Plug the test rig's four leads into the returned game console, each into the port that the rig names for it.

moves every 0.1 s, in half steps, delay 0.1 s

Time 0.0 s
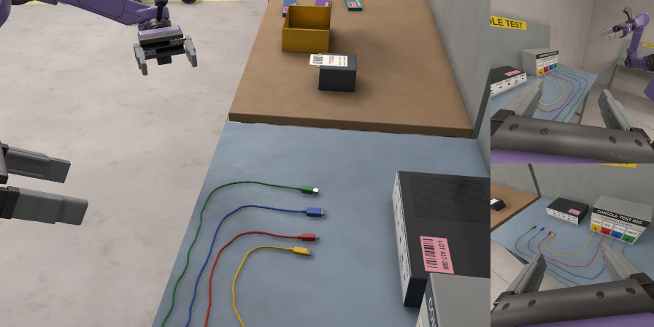C535 R444597375580550533544488411094e373638314 L454621510527507404404504473094e359593569

hold
B504500495
B515500482
B529499464
R511504499 L511504497 B541498448
L516506496 B550497438
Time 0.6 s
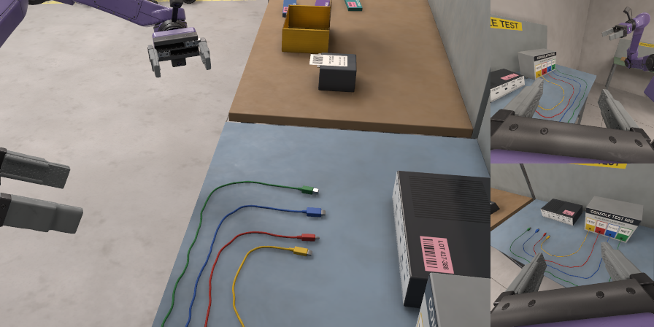C535 R446597367583549525535488407094e372638313 L470620501518507402402504482094e382593568

R507504496 B554497434
B553497435
L497498497 B548497441
B539498452
B526499469
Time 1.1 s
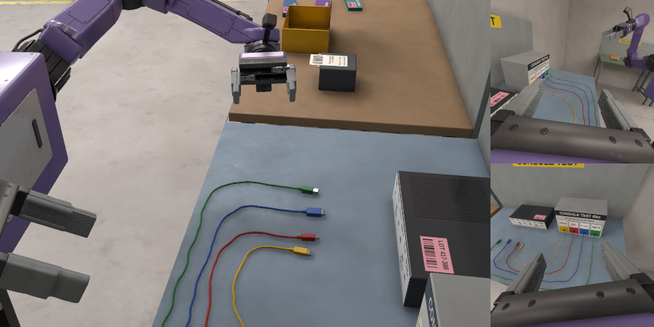C535 R455598345586550506514489402094e368638310 L508621470495507400400504505094e435593556

L493498504 B512500487
R492496506 L490496508
hold
hold
hold
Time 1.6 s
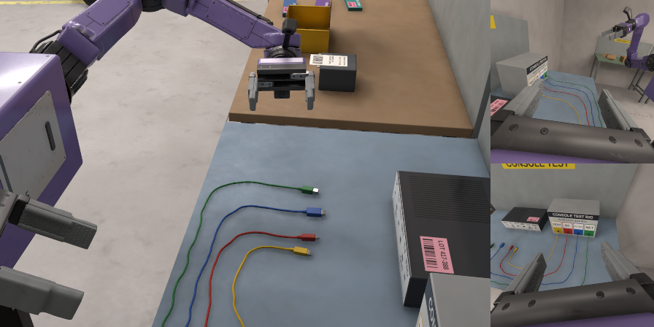C535 R454597344587549504512488401094e368638310 L509620468494507400400504507094e440593555

hold
R502500499
hold
hold
hold
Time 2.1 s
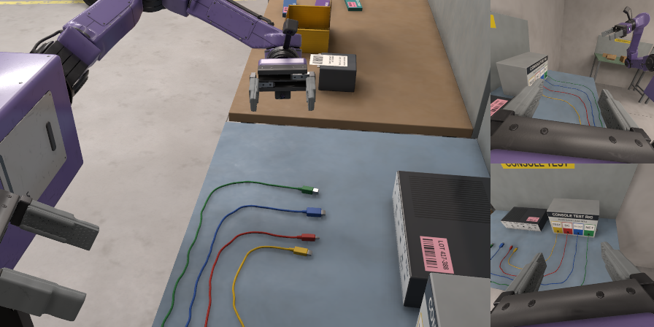C535 R455597343587550504512488401094e368638310 L510621467493507400400504507094e440593555

hold
L505506497503492503500
L507512496505482505500
L510520492510470509500
L515526489511462513500
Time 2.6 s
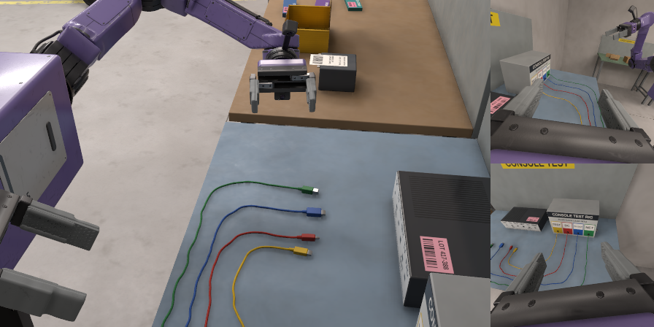C535 R455597343587550504512488401094e368638310 L511622466500509400400502500094e439592556

L517528488515458514500
L519530488515454516500
L519532488517454514500
L517534490515452514500
L516534492515452514500
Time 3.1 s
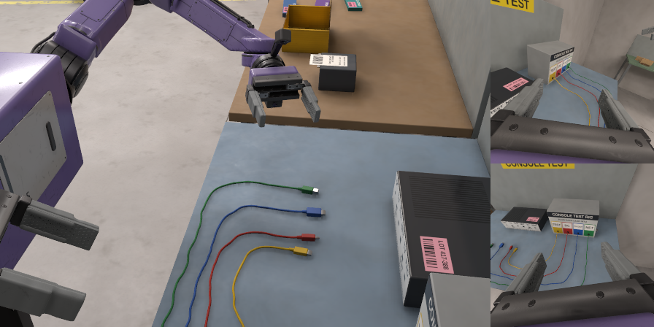C535 R455597343587550504512488401094e368638310 L515628464528520406405494470094e433589558

L516534492515452516500
L518534494517452516500
L518532494517452516500
L516534494517452516500
L514534493517454516500
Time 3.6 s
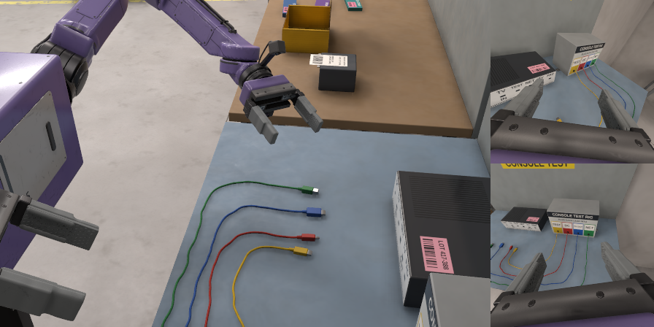C535 R455597343587550504512488401094e368638310 L518634462553533422420489441094e431586558

L514534495517454516500
L513534497517452514500
L513534497517452514500
L513532497515452514500
L513530497515452514500
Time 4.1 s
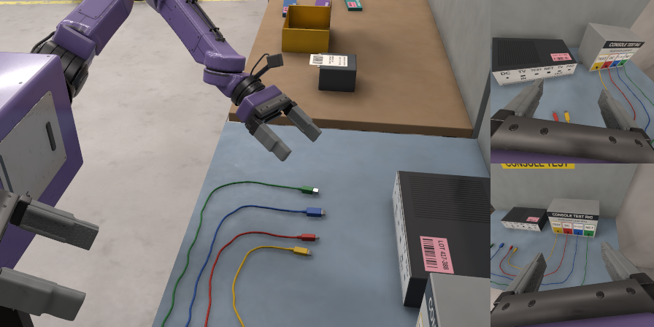C535 R455597343587550504512488401094e368638310 L521641461570547446443490418094e436586554

L511532497515452516500
L509532496515452516500
L509532498515452516500
L509532498515454514500
L507528498515456514500
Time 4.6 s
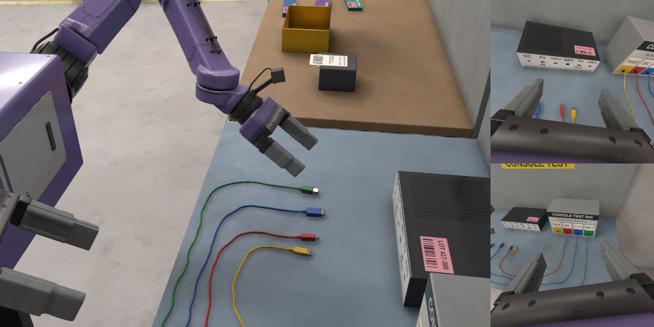C535 R455597343587550504512488401094e368638310 L523647461577559475473494404094e444578541

L505524497514462512500
L503518497510470509500
hold
hold
hold
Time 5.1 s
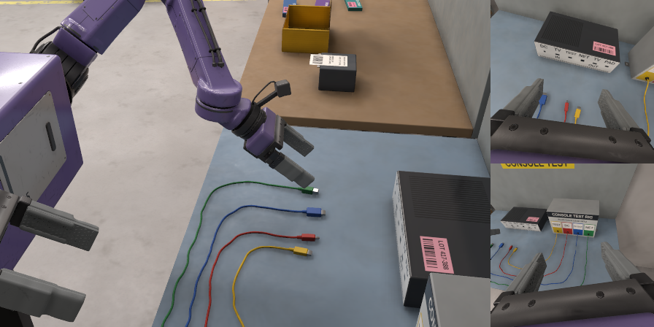C535 R455597343587550504512488401094e368638310 L524651460577564493491500400094e449573529

hold
hold
L500500500
L500504500500500500468
L500522498
L502544499500498500500
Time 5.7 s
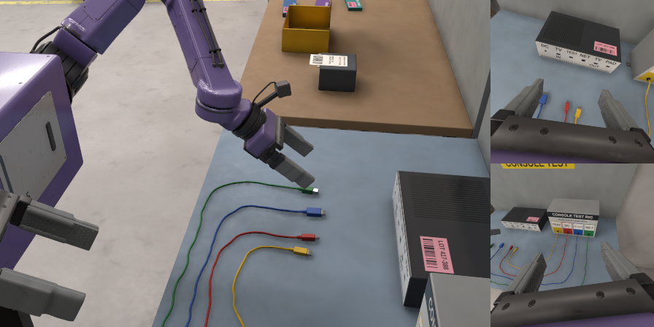C535 R455597343587550504512488401094e368638310 L524651460577564493492500400074e449574528

L505574495
L508596494500496500500e548538464
L508610494e551546459
L506610493e551552459
L503594495500498500500
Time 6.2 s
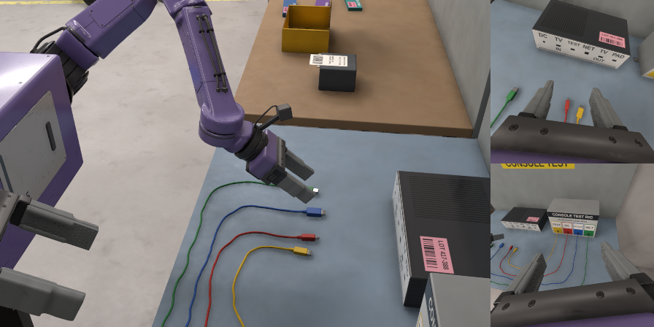C535 R455597343587550504512488401094e368638310 L525667459577564495494500400062e458581522

L503572495
L501544496
hold
L500508500
hold
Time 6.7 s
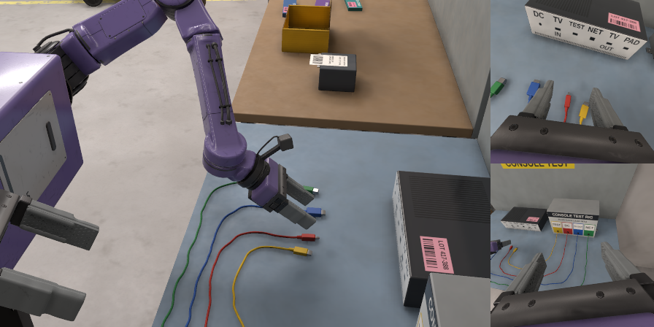C535 R455597343587550504512488401094e368638310 L526678458577564496494500400062e462586519

hold
L500524502500500500468
L500550502
L498572501
L500578500
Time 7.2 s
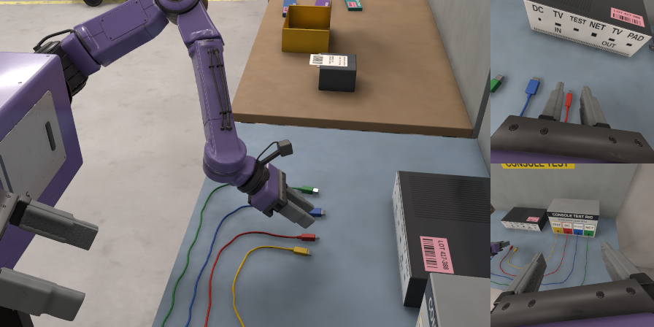C535 R455597343587550504512488401094e368638310 L526684459577564496494500400030e464590518

L500568500
L500552500
L498532500
hold
hold
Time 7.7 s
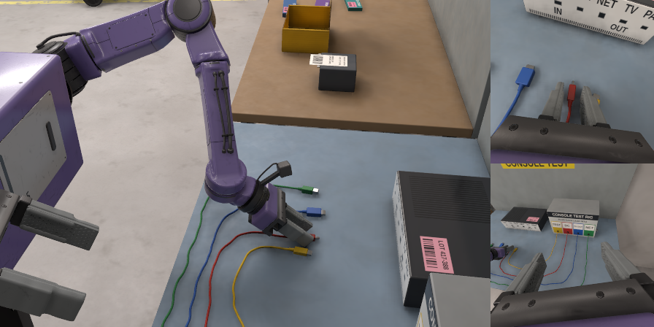C535 R455597343587550504512488401094e368638310 L526693458577564496494500400030e467596515

hold
hold
L500502502500500502470
hold
hold
hold
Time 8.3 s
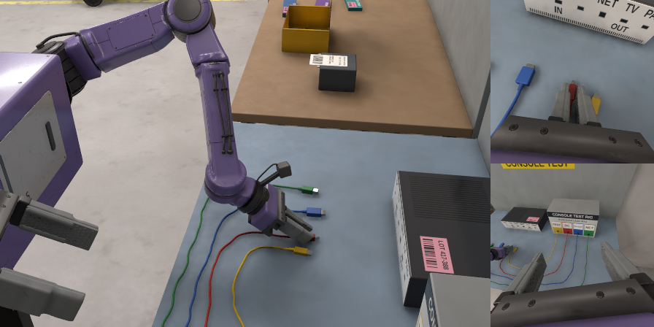C535 R455597343587550504512488401094e368638310 L525693459577564496494500400011e467596516

hold
hold
L503478503
L512456511
L537442534500502500500
L562448557500506500500
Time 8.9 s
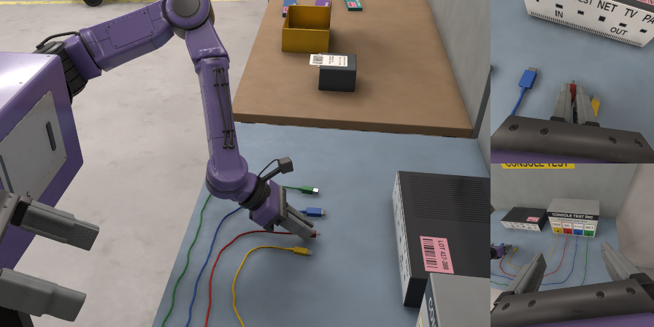C535 R455597343587550504512489401094e368638310 L527689460576565495494500400011e465594518

L586464579500508500500e475488558
L599478592500510500500
L604488598500510500500
L602492595500510500500
L597494584500508500500
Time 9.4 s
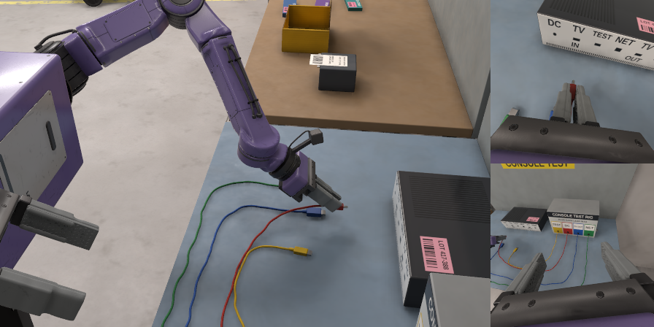C535 R455597343587550504512488401094e368638310 L545684476576565491488500401011e462594529

L590494568500508500500
L580498544
L567498523
L546500507
hold
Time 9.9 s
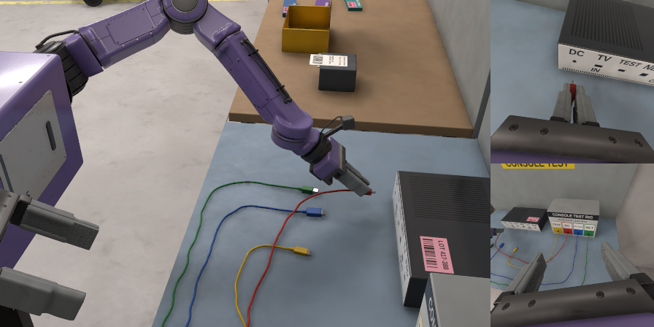C535 R455597343587550504512488401094e368638310 L561684485575565488485500401011e463597527

hold
hold
hold
hold
L519500498
L536500496
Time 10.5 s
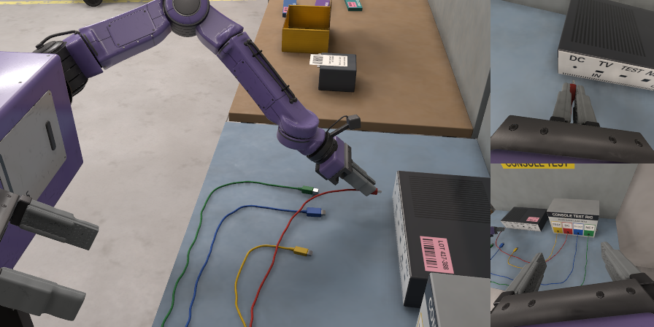C535 R455597343587550504512488401094e368638310 L562684485575565488485500401011e464597526

L544500496
L543500494
L536500495
L532498496
L528498497
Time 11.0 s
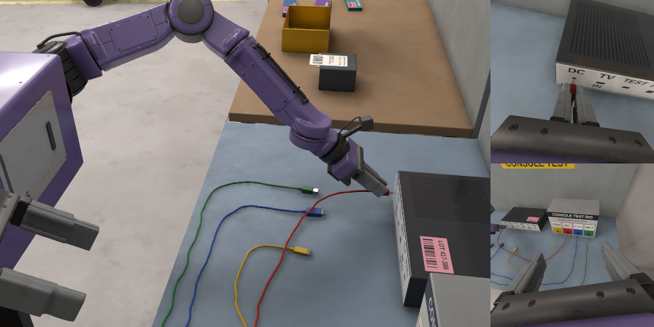C535 R455597343587550504512488401094e368638310 L569684484575565488485500401011e467599519

L528498497
L528498497
hold
L519498498
hold
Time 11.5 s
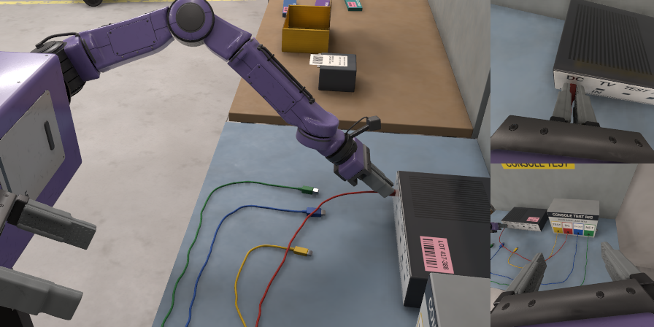C535 R454597343587549504512488401094e368638310 L571684483574566488485500401011e468599515

hold
hold
L506500501
L498500501
L496500501
L496500501
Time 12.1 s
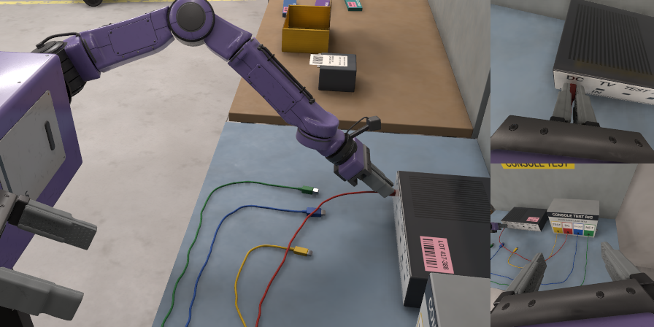C535 R455597343587550504512488401094e368638310 L571684483575566489485500401011e467599517

hold
hold
hold
hold
L496500499500500500517
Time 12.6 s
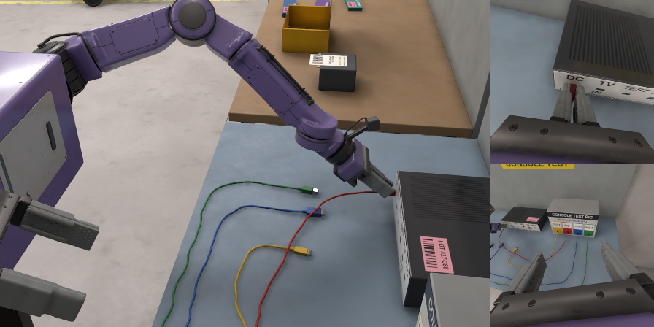C535 R455597343587550504512488401094e368638310 L571684483575565488485500401011e467599518

hold
hold
L500498502
L500496502
L491478502
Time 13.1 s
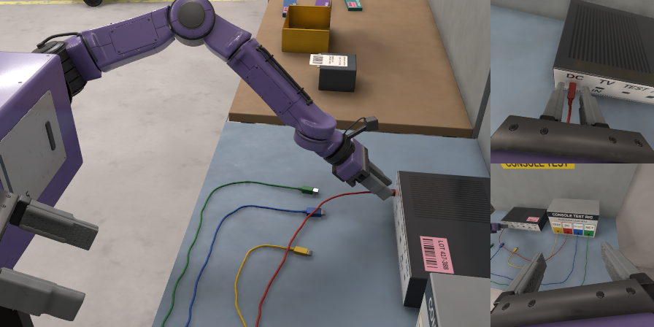C535 R455597343587550504512488401094e368638310 L571684483575565489485500401028e467599518

L476458496500500500534e482454506
L448450477500504500500e475444519
L421456454500506500500
L401474432500508500500
L392490420500510500500
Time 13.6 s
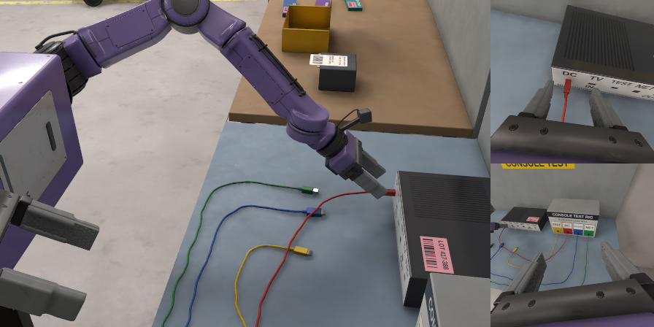C535 R455597343587550504512488401094e368638310 L563677480575565487483500401062e463591522

L388500413500510500500
L386504410500510500500
L384506410500510500500
L384506410500512500500
L388506413500512500500
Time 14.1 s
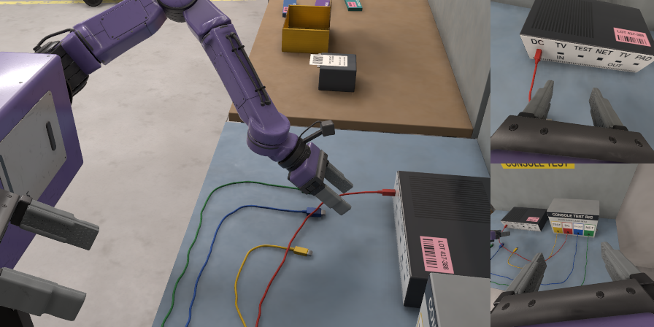C535 R455597343587550504512488401094e368638310 L541677464574565483477500403062e461587524

L395506416498510500500
L410506430500508500500e503488470
L431504446500506500500e503488472
L457502467500504500500e503494480
Le501494488
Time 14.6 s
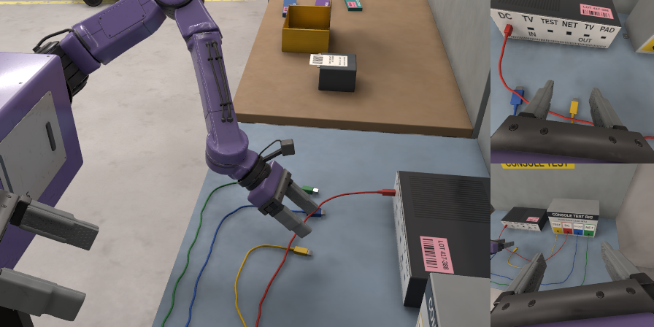C535 R455597343587550504512488401094e368638310 L523678450573564478471500404062e461585519

hold
L496502499
hold
hold
L522510493500502500463
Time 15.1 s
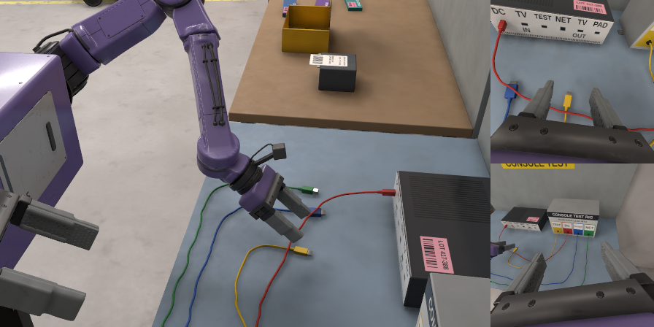C535 R455597343587550504512488401094e368638310 L521678449573564478471500404062e461585518

L543524486500506500500
L558544481
L558560483500506500500
L538570489
L513572497
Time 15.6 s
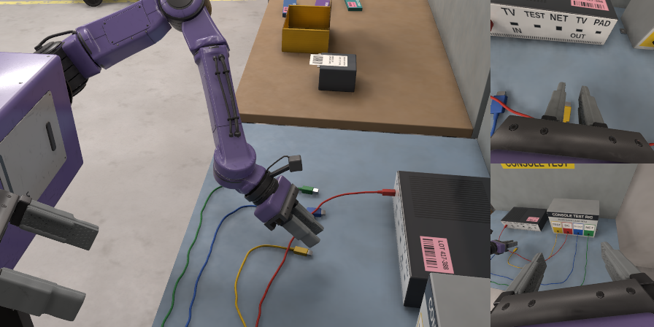C535 R455597343587550504512488401094e368638310 L530686446572565476468500405025e466593515

L484554506
L460532513
L446514518
L439504520
L437502520
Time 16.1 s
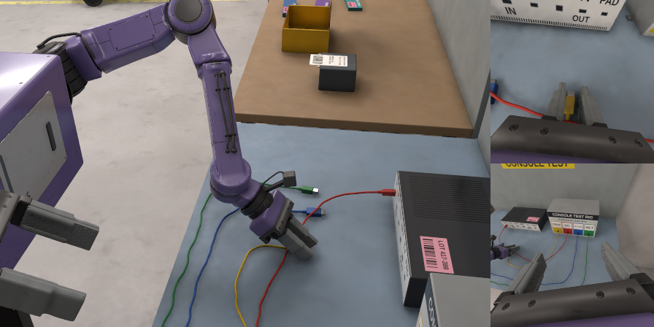C535 R455597343587550504512488401094e368638310 L523693448572564475467500405025e467597517

L442500519
L466502512e495492511
L495500503e499494498
L518502494
L529502491
